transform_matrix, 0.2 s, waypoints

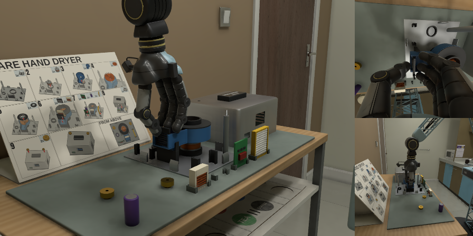R 690 79 113, 1 -13 -99, 10 -99 13, 15, tips 0 -20 176, 30 20 178, 0 18 178, -30 17 178. Camera 14 625 339, 73 -64 -24, -66 -75 -1
matrix: 0.994 0.105 0.006 0.690 0.104 -0.986 -0.132 0.079 -0.008 0.131 -0.991 0.113; gripper: 0.015; thumb: 0.000 -0.020 0.176; index: 0.030 0.020 0.178; middle: 0.000 0.018 0.178; ring: -0.030 0.017 0.178

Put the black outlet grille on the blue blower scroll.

matrix: 0.994 0.113 0.007 0.688 0.113 -0.985 -0.132 0.079 -0.008 0.132 -0.991 0.122; index: 0.030 0.019 0.178
